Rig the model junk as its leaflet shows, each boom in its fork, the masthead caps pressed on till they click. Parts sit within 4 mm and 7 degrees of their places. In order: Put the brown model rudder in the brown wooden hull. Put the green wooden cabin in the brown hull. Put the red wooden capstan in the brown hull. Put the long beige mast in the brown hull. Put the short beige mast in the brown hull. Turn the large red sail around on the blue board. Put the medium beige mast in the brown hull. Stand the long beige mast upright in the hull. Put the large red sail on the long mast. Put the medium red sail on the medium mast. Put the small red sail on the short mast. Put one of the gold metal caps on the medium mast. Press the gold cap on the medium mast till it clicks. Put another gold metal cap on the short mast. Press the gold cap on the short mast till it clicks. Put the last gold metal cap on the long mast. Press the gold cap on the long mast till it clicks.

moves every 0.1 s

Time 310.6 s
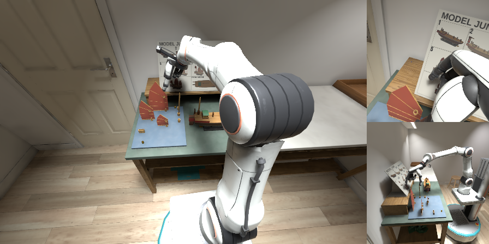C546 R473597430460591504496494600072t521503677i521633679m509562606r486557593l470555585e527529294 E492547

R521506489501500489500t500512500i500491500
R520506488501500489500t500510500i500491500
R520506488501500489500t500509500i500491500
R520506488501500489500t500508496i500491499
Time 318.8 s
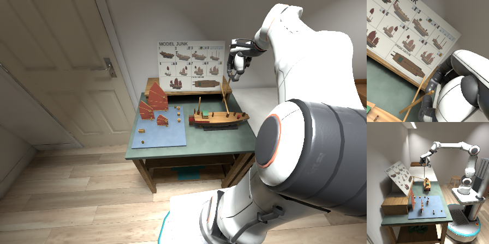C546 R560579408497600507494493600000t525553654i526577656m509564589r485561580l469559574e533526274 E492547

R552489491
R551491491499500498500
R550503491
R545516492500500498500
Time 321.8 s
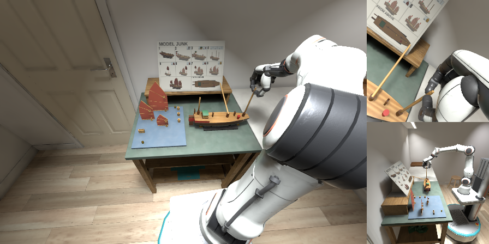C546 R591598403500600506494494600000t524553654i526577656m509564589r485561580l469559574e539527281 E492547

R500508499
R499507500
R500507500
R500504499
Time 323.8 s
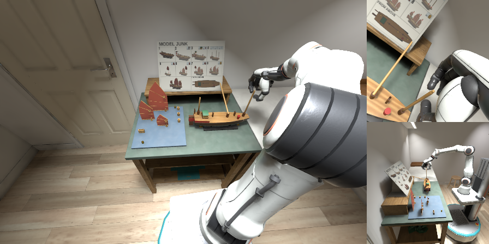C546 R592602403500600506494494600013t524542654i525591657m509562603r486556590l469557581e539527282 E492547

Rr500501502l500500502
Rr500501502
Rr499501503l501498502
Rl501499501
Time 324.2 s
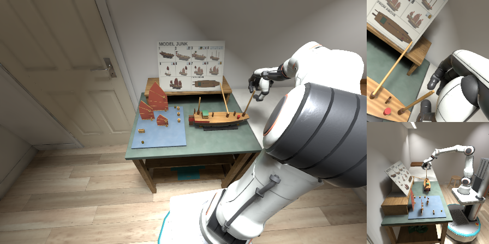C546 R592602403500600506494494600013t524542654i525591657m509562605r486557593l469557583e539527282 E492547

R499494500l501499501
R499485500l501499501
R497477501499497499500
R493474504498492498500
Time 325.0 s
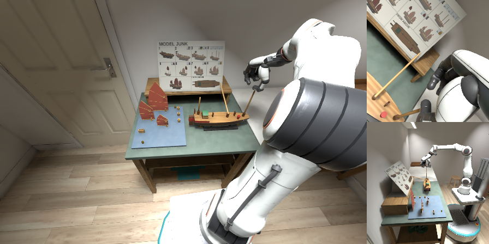C546 R586592407507600501470501596013t524542654i525591657m509562605r486557594l470555585e542528288 E492547

R485502511495483495500
R485502510496484496500
R485502511496484496500
R486502511496483495500
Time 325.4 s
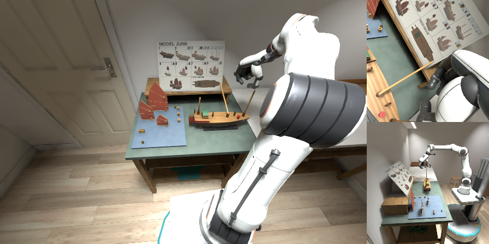C546 R580593412515599497447510584013t524542654i525591657m509562605r486557594l470555585e545531297 E492547

R486502511496483495500
R485502510496484495500
R485502510496484495500
R485502510496483495500
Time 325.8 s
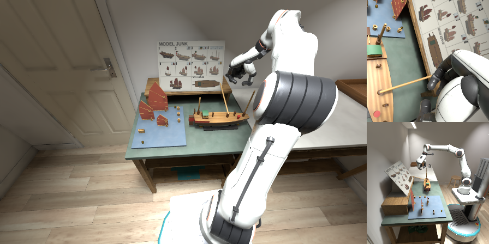C546 R574594417524597496429520567013t524542654i525591657m509562605r486557594l470555585e546535306 E492547

R486502510496483495500
R486502510496484495500
R485502510495484495500
R485503510495483495500
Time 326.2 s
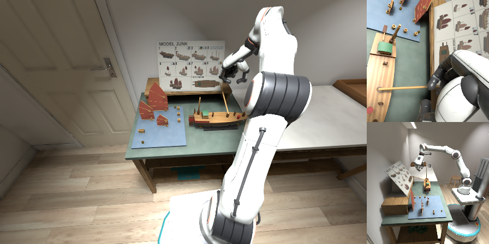C546 R568595422533594497416530545013t524542654i525591657m509562605r486557594l470555585e546540316 E492547

R486503510496483495500
R486502509496484495500
R485508509496484495500
R486519509495484495500
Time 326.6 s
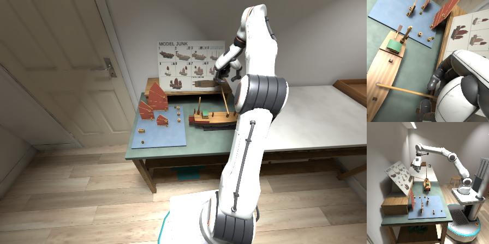C546 R562597427540592501410539520013t524542654i525591657m509562605r486557594l470555585e545546326 E492547

R489531507496488496500
R494539504498493498500
R498536501499497499500
R499527500
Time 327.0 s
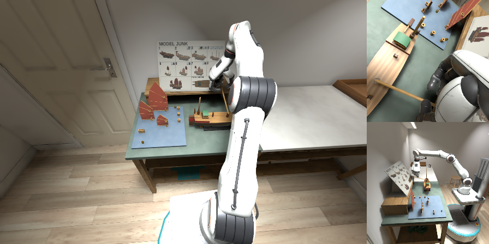C546 R560612429544590502410544506013t524542654i525591657m509562605r486557594l470555585e543549329 E492547

R499516499
hold
hold
hold
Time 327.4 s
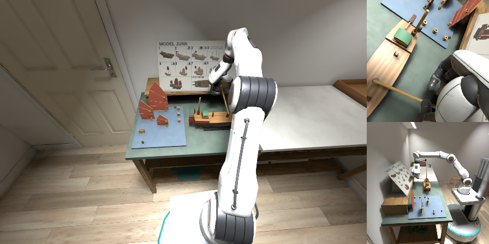C546 R559617429544590503410544506013t524542654i525591657m509562605r486557594l470555585e543548329 E492547

hold
R504506499
R508513499
R511517500
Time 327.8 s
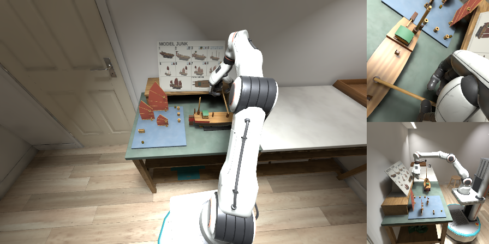C546 R561620429544590503410544506013t524542654i525591657m509562605r486557594l470555585e544548329 E492547

R510517500500500500500
R508514499
R505509499
R502504499
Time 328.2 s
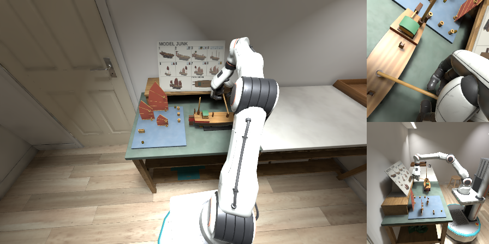C546 R565626429544590502410544506013t524542654i525591657m509562605r486557594l470555585e545549330 E492547

hold
hold
hold
R500498499t500503500i500497500
R499497499t500505500i500495500
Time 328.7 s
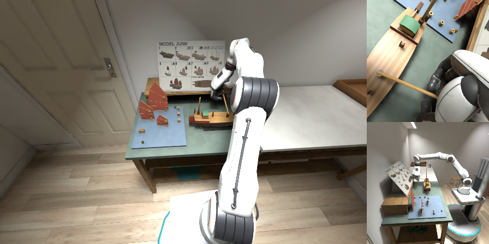C546 R565627429544590503410544506012t524543654i525591657m509562605r486557594l470555585e545549329 E492547

Ri500494500
Rt500503500i501494499
Rt500502500i501494499
Rt500502500i501494500
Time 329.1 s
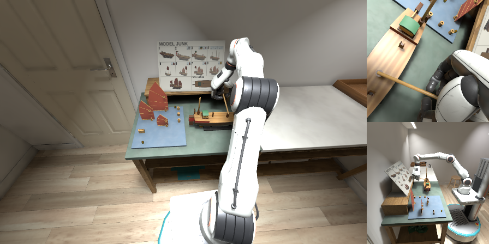C546 R564626429544590503410544506004t524548655i526584657m509562605r486557594l470555585e545549329 E492547

Rt500503500i500495500
Rt500503500i500495500
Rt500504500i500495500
Rt500504500i501495500
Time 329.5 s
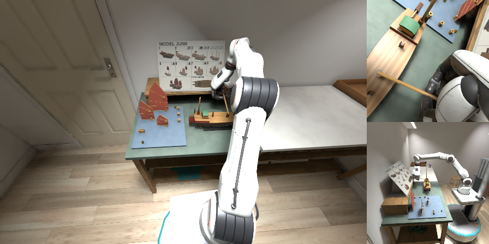C546 R564626429544590503410544506000t524551655i526578657m509562605r486557594l470555585e545549329 E492547

Rt500500499i500499499
Rt501502498i501497497m500500499r500501498l500500499
Rt501505497i501494496m500500495r500500496l501500496
Rt501507497i501493496r500500496
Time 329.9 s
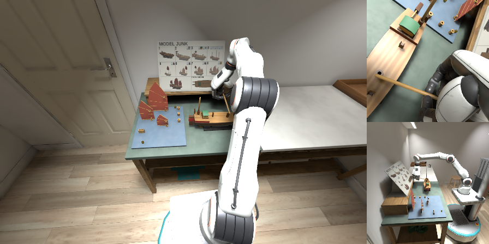C546 R564626429544590503410544506000t524552654i527577656m509562603r486557592l470555583e545549329 E492547

R500497499i501494497m500500495r500500496l501501496
R500494499i501494497m500500496r500500496l501501496
R500489499t501507498m500500496r500501496
R500482499m500500496r500501496l500501497
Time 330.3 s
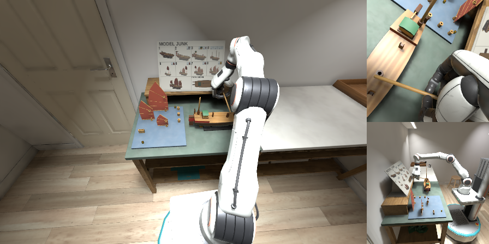C546 R564624429544590503410543506000t524552654i526576656m509562597r486557587l470556578e545549329 E492547

R500478499m500500496r500501496l500501497
R500479499m500500496r500501496l500501497
R500483499m500500496r500501496l500501497
R500491499
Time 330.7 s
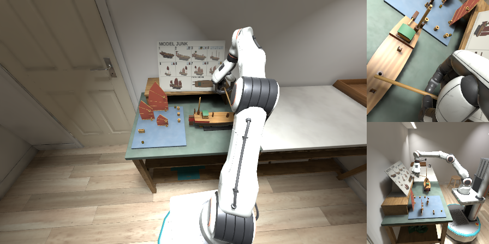C546 R564615429544590503410543506000t524553654i526577656m509562592r486558582l469558574e545549329 E492547

Rm500501497r499502498l500501498
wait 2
Rm500501500r500501499l501499501
Rm500501500
Rr500501499
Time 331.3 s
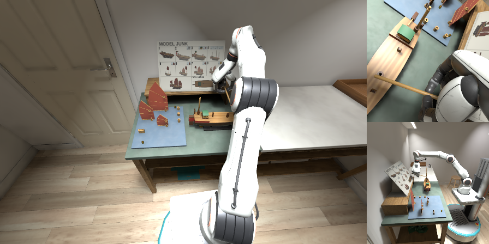C546 R564615429544590503410544506000t524553654i526577656m509564589r486560580l469557574e545550330 E492547

Rl501499501
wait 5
R502493499502501498500
R504487500505503497500
R505480500508505495500
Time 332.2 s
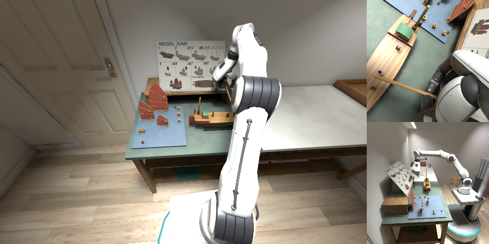C546 R566611430547588505412546511000t524553654i526577656m509564589r486560580l469557574e544548328 E492547

R507478500509507494500
R506476499511507494500
R506476499511507494500
R506477498512507494500
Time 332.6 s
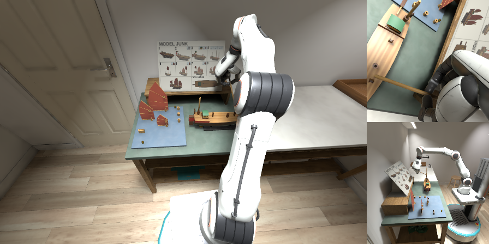C546 R569601431556582513419551528000t524553654i526577656m509564589r486560580l469557574e542540318 E492547

R506479498512507494500
R505479498512507494500
R505480498512506495500
R505482497513506495500
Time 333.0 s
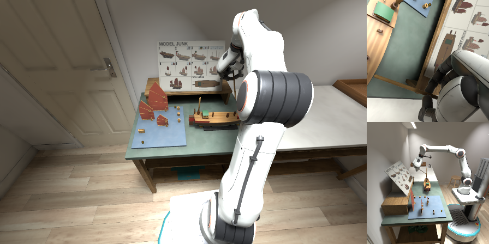C546 R572592431564574520427551546000t524553654i526577656m509564589r486560580l469557574e539534307 E492547

R505482496513506495500
R504483496513505496500
R504484496514504496500
R504484496514504496500
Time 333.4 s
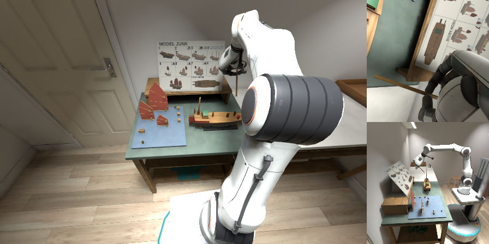C546 R575585430571565528435544562000t524553654i526577656m509564589r486560580l469557574e536530295 E492547

R504485496514504497500
R504486495514503497500
R504487494514503497500
R503488494515502497500
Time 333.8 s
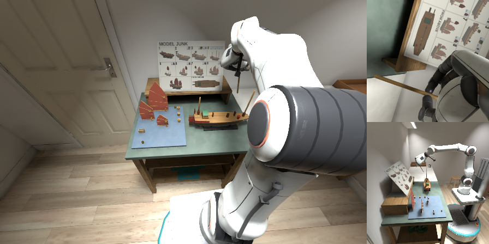C546 R577579429575555537440533573000t524553654i526577656m509564589r486560580l469557574e534527283 E492547

R502490494515501498500
R502491493515500498500
R503492493514499498500
R502494492514498498500
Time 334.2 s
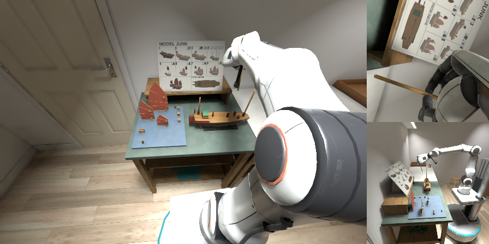C546 R578574427576543548441517579000t524553654i526577656m509564589r486560580l469557574e532526272 E492547

R501496491514497498500
R500498492511496499500
R501499494508497499500
R503499494508497499500
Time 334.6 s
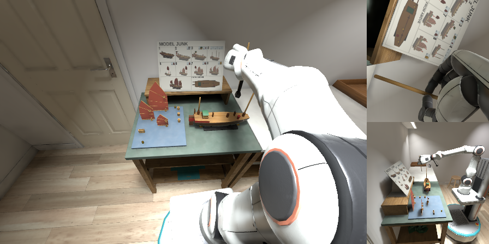C545 R578573425574533558437505578000t524553654i526577656m509564589r486560580l469557574e531527264 E492547

R501501493508496499500
R499503490509493499500
R499505488510490499500
R498509487509488499500
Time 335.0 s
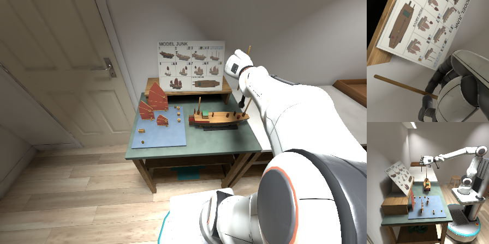C545 R576574421567523571428495569000t524553654i526577656m509564589r486560580l469557574e528527259 E492547

R498511487507488499500
R497513486505487500500
R497515486503486500500
R497517487501486500500
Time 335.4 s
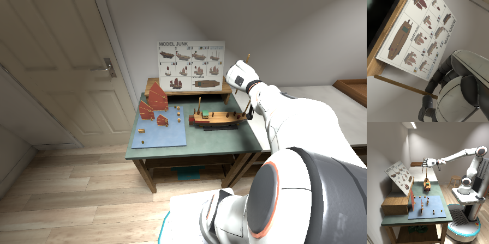C545 R573580415550518585415490552000t524553654i526577656m509564589r486560580l469557574e526527259 E492547

R497518487499486500500
R497517488497486500500
R497517489496486500500
R497518490495487500500
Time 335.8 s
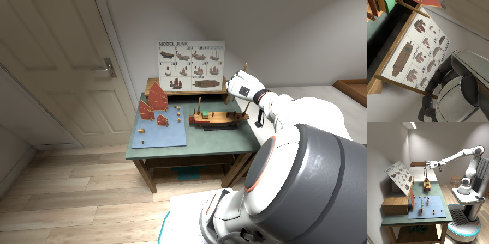C545 R570588410531521593406492533000t524553654i526577656m509564589r486560580l469557574e527527264 E492547

R497516491495487500500
R497515491494487500500
R497515492494488500500
R497512494495491500500
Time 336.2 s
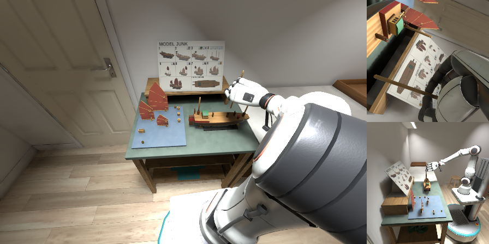C545 R567595406513529595401493515000t524553654i526577656m509564589r486560580l469557574e531526271 E492547

R498509496496493500500
R498507496497494500500
R499505497497495500500
R500502499
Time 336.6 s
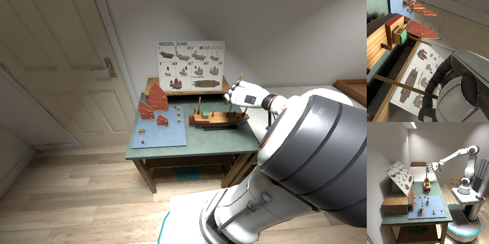C545 R565598404505533594400494507000t524553654i526577656m509564589r486560580l469557574e534526274 E492547

hold
hold
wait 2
R499503500
R498507500501500501500
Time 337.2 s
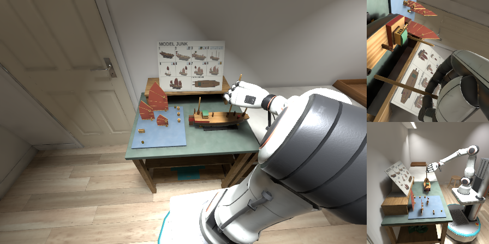C545 R565599404505533594400493507000t524553654i526577656m509564589r486560580l469557574e535526275 E492547

R499508500
R500506499501500501500
R500503499500500501500
hold
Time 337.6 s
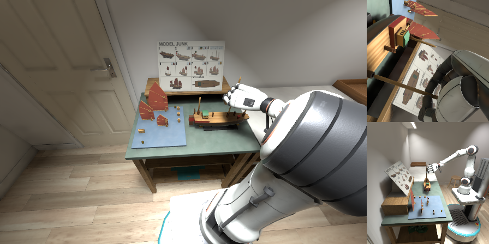C545 R565602404504532595401492507000t524553654i526577656m509564589r486560580l469557574e536526276 E492547

hold
R500502500
R499503500
R499504500
R500503500
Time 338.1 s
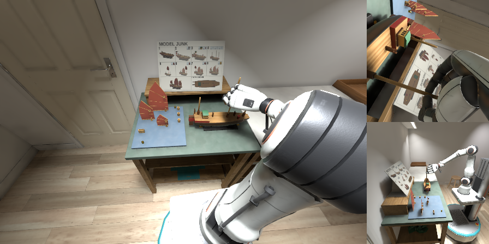C545 R565603404504532595401492507000t524553654i526577656m509564589r486560580l469557574e537527276 E492547

R500504500
R500503499
R500502499
hold
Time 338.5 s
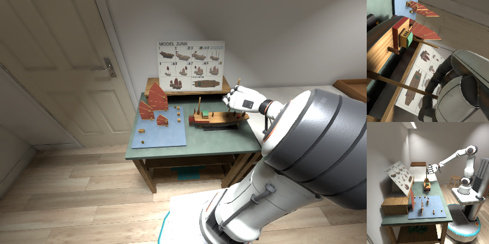C546 R565604404504532595401492507000t524553654i526577656m509564589r486560580l469557574e537527277 E492547

hold
hold
R500505500
R500510500
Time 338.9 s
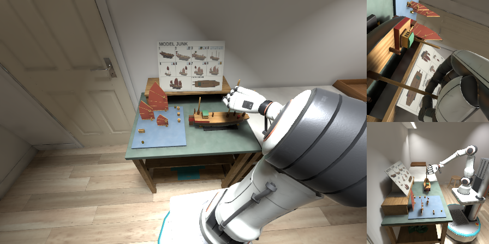C545 R565606404504532595401492507000t524553654i526577656m509564589r486560580l469557574e538527278 E492547

R500511500
R500508500
R500504499
hold
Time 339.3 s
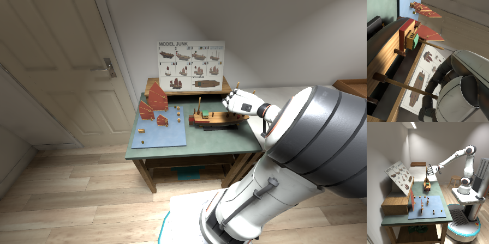C546 R565609404504532595401492507000t524553654i526577656m509564589r486560580l469557574e539527279 E492547

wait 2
Rt501505498i501495497l500499501
Rt500502499i500498499l500500501
Rt500499500i500501500l500501500
Rt500498500i500501500l501501500
Rt500498500i500502500l501500500
Rt501498500i500502500
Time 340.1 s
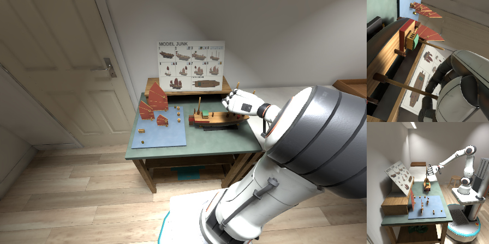C545 R565609404504532595401492507000t524550654i526579657m509564589r486560580l469558574e539527279 E492547

Rt500495500i499507500m500499502r500499502l501499502
Rt500491500i498511500m500499508l501497504
Rt500494500m500497511r500498508l501498507
Rm500498510r500499506
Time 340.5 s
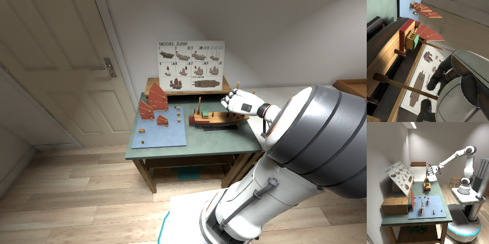C545 R565609404504532595401492507011t524543654i525590657m509561599r486558586l469555579e539527279 E492547

Rm499500508l501500504
Rr500500503l501500503
Rr500500503
Rm500500502r500500503l500500502
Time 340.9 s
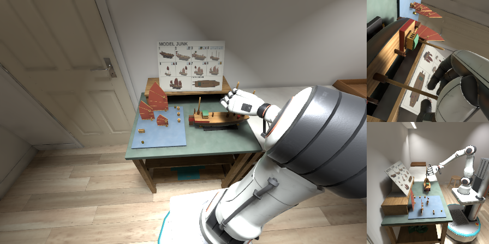C545 R565609404504532595401492507012t524543654i524591657m509562604r486558590l470555583e539527279 E492547

Rr500500503l500501502
hold
Rr500499502
hold
R499498494r500499501
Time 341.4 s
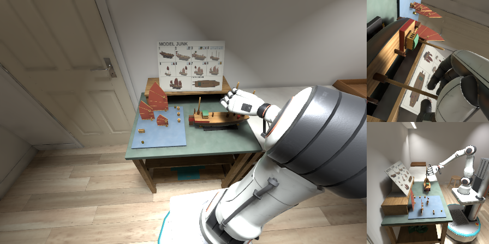C545 R565609404504532595401492507012t524543654i524591657m509561605r486558593l469556585e539527279 E492547

R499495487
R499490482
R499486481
R499481482
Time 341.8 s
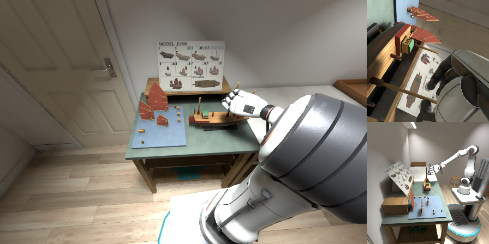C545 R565605397504532595401492507012t524543654i524591657m509561605r486557594l469556585e534526274 E492547

R499479484
R499482487
R500487492
R500493496
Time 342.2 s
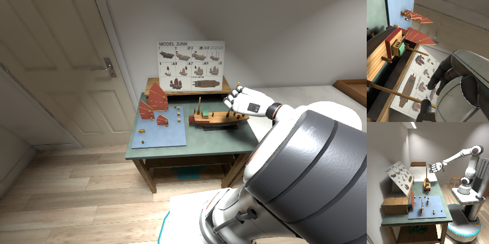C545 R564598392504532595401492507012t524543654i524591657m509561605r486557594l469556585e528526268 E492547

hold
hold
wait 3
R501499501
hold
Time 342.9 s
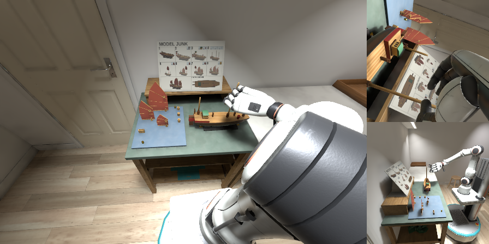C545 R564597391504532595401492507012t524543654i524591657m509561605r486557594l469556585e528526268 E492547

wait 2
Rt500499502i500502502m500501501
Rt500490512i498513514m499502516
Rt499470522i499532521m498514545
Rt501452519i504546516m498553565
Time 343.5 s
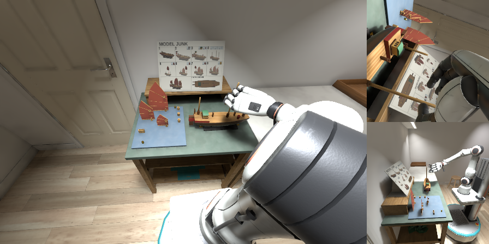C545 R565597392504532595401492507033t524531668i523608672m508563626r486557594l469556585e528526268 E492547

Rt500455508i510539505m498584552
Rt498472499i505521499m500570524
Ri506506499m503536503
Ri503503500m503510500
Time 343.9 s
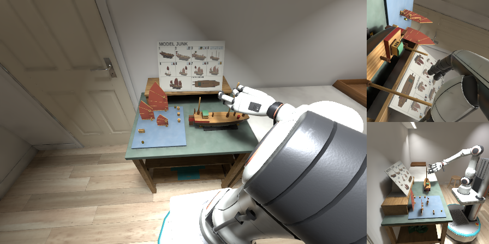C545 R565597392504532595401492507136t522485676i531647677m507646678r486557594l469556585e528526268 E492547

Rm502503500
R498496503499500499500t499505501i501492501m500493500
R496489509497501498500t499511501i500488501m500488500
R492480516495502498500t500513501i500491500m500488500
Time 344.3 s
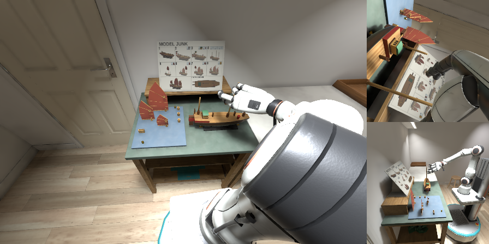C545 R564595393505534594401493508128t521490677i533638680m509641678r486557594l469556585e527527267 E492547

R488471523493504497500t500512500i500496498m500488500
R483467527492506498500t500511500i500494499m500488500
R478467528493508500500t500512500i500490500m500488500
R474468528495510502500t500512500i500489500m500488500
